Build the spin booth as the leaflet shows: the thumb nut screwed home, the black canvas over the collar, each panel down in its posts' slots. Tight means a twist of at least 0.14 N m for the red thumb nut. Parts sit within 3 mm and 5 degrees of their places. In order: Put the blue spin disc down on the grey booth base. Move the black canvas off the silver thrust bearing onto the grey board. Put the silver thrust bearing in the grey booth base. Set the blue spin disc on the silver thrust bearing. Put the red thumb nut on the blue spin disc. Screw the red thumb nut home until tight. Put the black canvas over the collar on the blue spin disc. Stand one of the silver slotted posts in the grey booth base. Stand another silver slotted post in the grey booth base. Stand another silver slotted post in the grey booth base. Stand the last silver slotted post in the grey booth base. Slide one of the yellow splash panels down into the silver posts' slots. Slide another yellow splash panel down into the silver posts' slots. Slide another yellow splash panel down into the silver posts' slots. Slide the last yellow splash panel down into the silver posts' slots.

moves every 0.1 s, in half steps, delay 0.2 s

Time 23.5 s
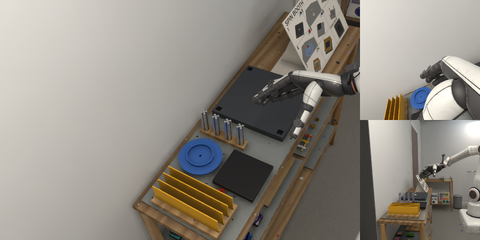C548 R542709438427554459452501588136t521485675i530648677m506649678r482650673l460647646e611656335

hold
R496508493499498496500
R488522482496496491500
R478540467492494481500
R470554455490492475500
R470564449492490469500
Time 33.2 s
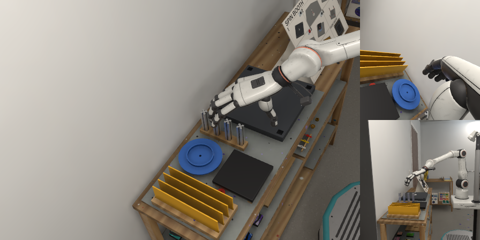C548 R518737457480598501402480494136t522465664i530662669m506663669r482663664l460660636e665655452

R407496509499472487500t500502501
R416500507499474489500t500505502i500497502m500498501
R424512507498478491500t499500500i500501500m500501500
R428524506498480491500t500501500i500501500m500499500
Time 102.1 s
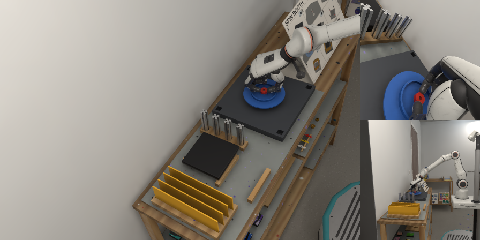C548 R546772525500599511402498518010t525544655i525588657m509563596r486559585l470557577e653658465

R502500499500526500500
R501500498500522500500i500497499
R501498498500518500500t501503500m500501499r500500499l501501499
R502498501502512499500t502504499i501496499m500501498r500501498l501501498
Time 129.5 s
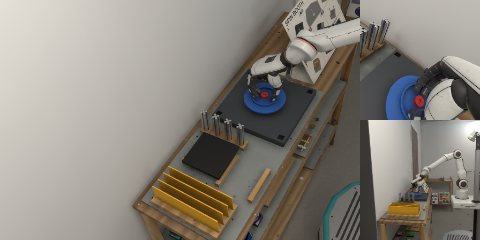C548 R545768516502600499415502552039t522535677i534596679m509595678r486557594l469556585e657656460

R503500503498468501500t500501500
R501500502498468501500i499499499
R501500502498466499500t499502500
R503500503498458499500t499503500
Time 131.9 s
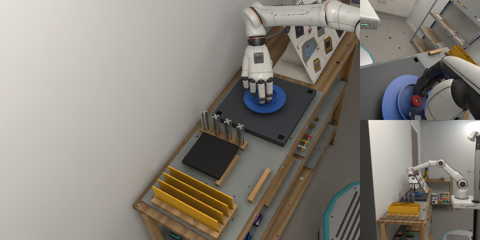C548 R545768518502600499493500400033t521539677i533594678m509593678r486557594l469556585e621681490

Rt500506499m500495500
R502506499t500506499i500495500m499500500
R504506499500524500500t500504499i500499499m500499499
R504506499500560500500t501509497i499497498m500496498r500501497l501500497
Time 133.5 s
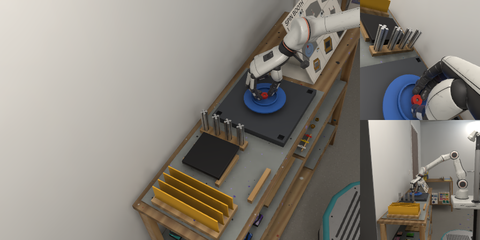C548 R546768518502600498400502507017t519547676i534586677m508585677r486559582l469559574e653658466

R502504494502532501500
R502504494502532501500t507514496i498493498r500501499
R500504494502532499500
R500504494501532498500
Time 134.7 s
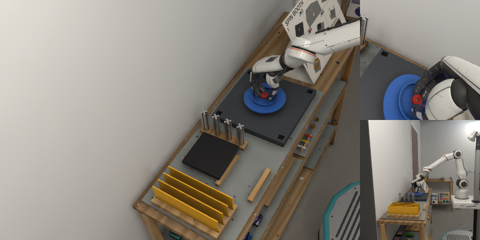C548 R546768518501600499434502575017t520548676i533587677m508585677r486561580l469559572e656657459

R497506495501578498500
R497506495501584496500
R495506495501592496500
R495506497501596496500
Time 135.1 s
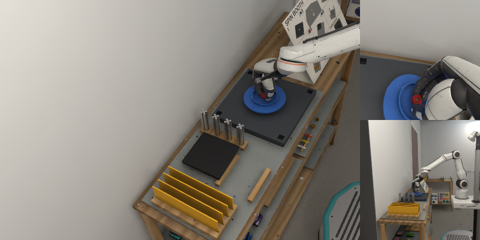C548 R546768518500600499473501596017t520548676i533587677m508585677r486561580l469559572e649658459

R497506497499598496500t502513496i499493498
R496506499499600498500
R496506501499602498500
R498506501497602497500
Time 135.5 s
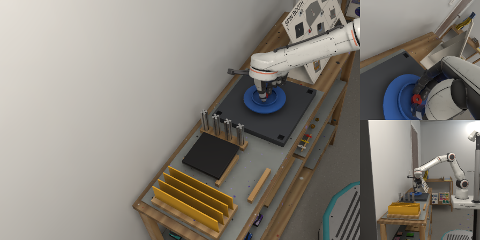C548 R546768518500600500543500590017t521548676i534588678m508585677r486561580l469559572e630666462

R499506502497602497500
R500506500497594497500
R500506500498556499500t505512497m500494498
hold
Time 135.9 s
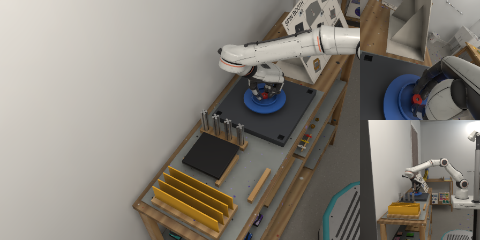C548 R545768518501600501594499535017t519549676i534588678m508586677r486561580l469559572e611681470

R502506499
hold
Rt503508498i499494499m500495498
R502502499t501502500i500498500m500499500
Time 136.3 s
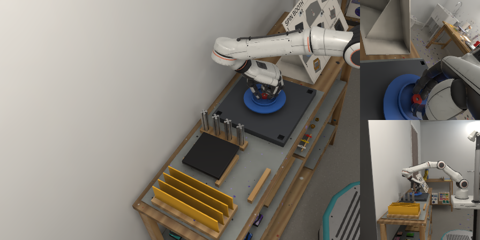C548 R545768518501600500599499511017t519549676i534588678m508586677r486561580l469559572e608686474

R502500499t500499500i500501500m500501500
Rt500499500i500502500m500502500
Rt500498500i500502500m500502500
Rt500497500i500503500m500502500
Rt500492500i500506500m500506500r500499502l500499502
Rt501490501i499507500r500499505l501497504
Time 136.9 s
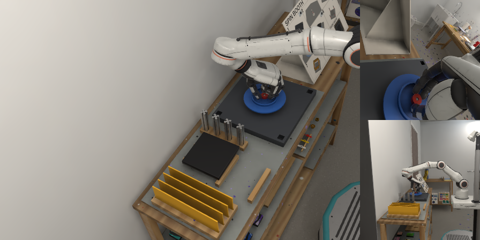C548 R545768518501600500599499511021t519547676i535590678m509589678r486561580l469559572e608686474

R502500501498490499500t502490501i499507500r500498505l501497508
R502500501498454499500t502492501i499505500r500498509l501499505
R504500499499416502500l500500503
R503500497499400502500t500497501r500499508l501499505
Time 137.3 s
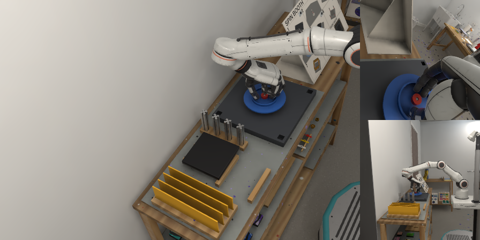C548 R545768518502600499598499518035t521539676i533597677m508594678r486559585l469556578e608686474

R503500497499396502500t499500500i501498500
R503500497500396500500t499502500
R505500497501400502500i501497501
R505500497501404502500t500501500i500502501
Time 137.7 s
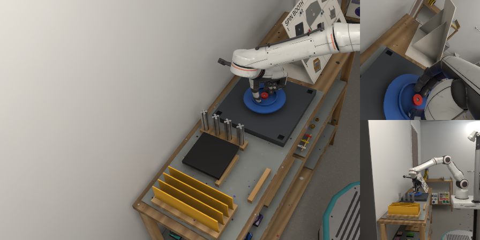C548 R545768518502600498560500580038t522537676i533598677m508594678r486557594l470555584e621672465

R505500497499402502500t500507499i499499500m500497499r500500498l500501499
R505500497499406504500t501512498i499497499m500495499r500500496l501500496
R506500500499414504500t501512497i500495499m500495498r500500496l501501496
R506500500499420504500t500505499i500497500m500498500r500500496l501501496
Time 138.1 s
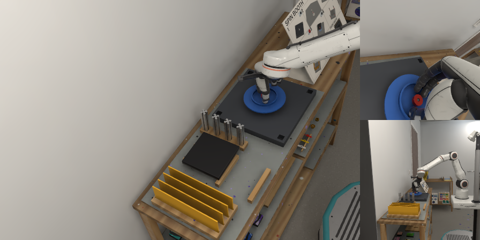C548 R545768518503600499490502599032t522541676i533596678m509593677r486557593l470556583e641661460

R504498499499436504500t499499500m500498500r500500496l501501496
R504498501501454504500t499497501i500502500m500499500r500500496
R502498501499464504500t499497501m500499500r500501496l500501497
R502498501499466504500t499494502i501503501m501501501l500501499
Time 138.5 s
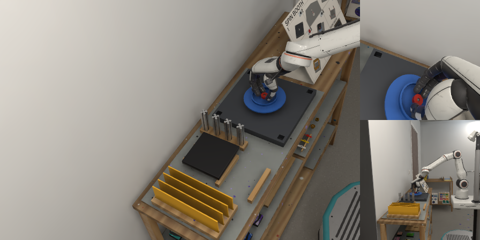C548 R546768518503600499440502580023t522547675i533592677m508590677r486557588l470557578e653657459

R502498501499466502500r499501501l500500503
R504498501499468502500t500494501i501500501m500505501r499499507l500498507
R504500501499468502500t500495500m500504500
R503500503498468501500t500497500r500500506l500499505
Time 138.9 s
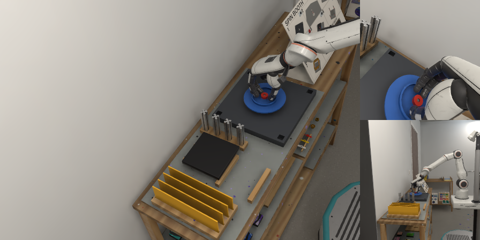C548 R546768517502600500421502561030t521541677i534595678m509591678r486558586l470557578e656656459

R503500503498468501500
R502500501498466501500
R502500501498468499500t500501500i499500500
R502500501498468499500l501500500
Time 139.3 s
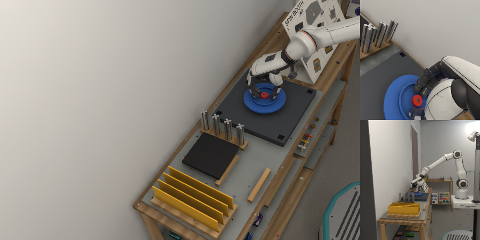C548 R546768518502600500408502540035t521538677i534594678m509595678r486557594l469555584e657657461

R502500501498466501500
R504500501498458501500
R502500501498452501500i500501500
R501500502498448501500
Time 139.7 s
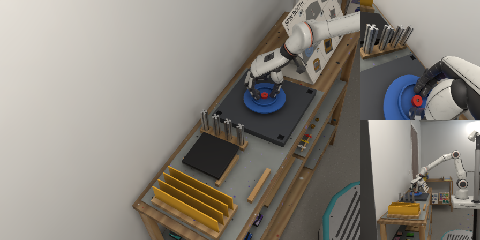C548 R546768518502600500401502514035t521539677i533594678m509595678r486557594l470555585e654657464

R501500502498444499500i501501500
R502500501498434499500
R502500501498422499500
R501500502496412499500
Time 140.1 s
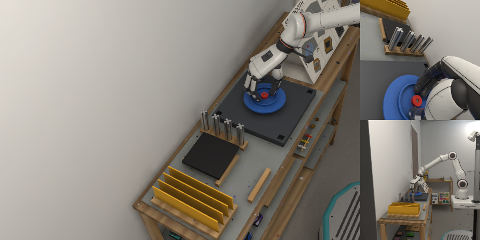C548 R546768518501600500404501472035t521539677i534595678m509595678r486557594l470555585e649660470

R501500502497408497500i500499500
R501500502497404497500
R502500501497406497500
R502500501497414495500
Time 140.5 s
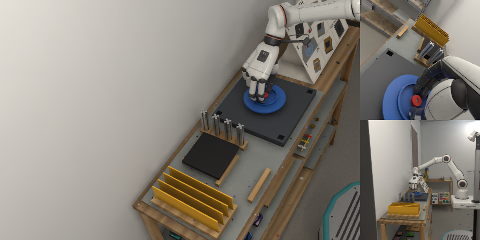C548 R546768518500600501443501418035t521539677i534595678m509595678r486557594l470555585e636668482

R501500498497446495500
hold
hold
hold
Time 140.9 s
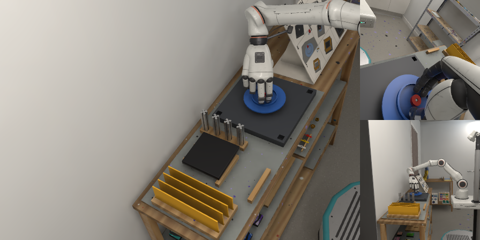C548 R545768518500600499490499401035t521539677i534594678m509595678r486557594l470555585e623680490

R502502501501500498500t500503500i500497500m500497500
R502504501t500505500i500495500m500495500
Ri500494500m500495500
Rt500505500i500494500m500495500
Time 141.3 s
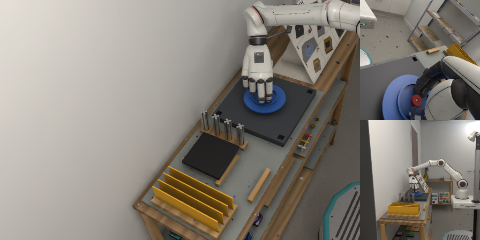C548 R545768519501600499490499401032t521539677i534593678m509593678r486557594l470555585e622681490

Rt500505500i500494500m500495500
R502504499500506500500t500505500i500494500m500495500
R504506499500540500500t500506500i499499500m500495500
R504506499500574500500t500504499i499497499m500499499
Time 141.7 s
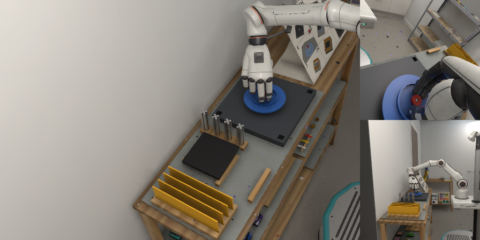C548 R545768519502600499489500401022t521543677i534586679m509587678r486557594l470555585e622681490

R506506500500592500500t502510497i499495498m500497498r500500497l500500498
R506506500501598502500t504515495i499492497m499495497r500500496l501500496
R506504500501598502500t505516495m499494497r500500496
R507504498503594503500t505516496i498492498m499494498r500500496l501501496
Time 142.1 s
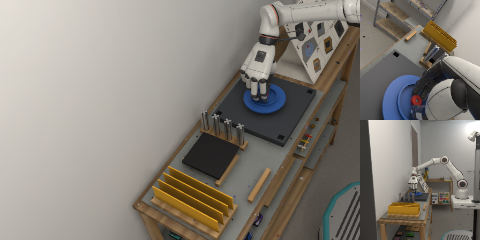C548 R546768518503600499438501421018t519545677i534585678m509585677r486557592l470556583e632672486

R505504497503588503500r500500496l501501496
R505504497503574503500r500501496
R505504497503560503500r500501496l500501497
R503504497504554501500r500501496l500501497
